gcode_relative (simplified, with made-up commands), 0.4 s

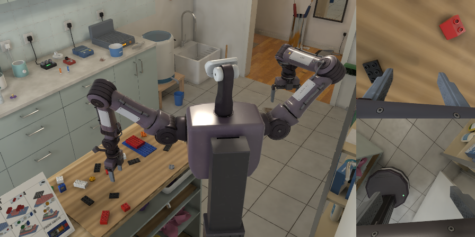R 422 -380 336, 0 0 -100, 0 -100 0, 110. L 207 487 72, 1 0 -100, 94 -35 1, 72. Base. Camera -1078 221 1270, 82 -3 -56, -5 -100 -2

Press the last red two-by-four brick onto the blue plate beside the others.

T2 G91 G1 X-104.6 Y17.2 Z-0.4 A-0.2 B0.0 C7.5 S71.6
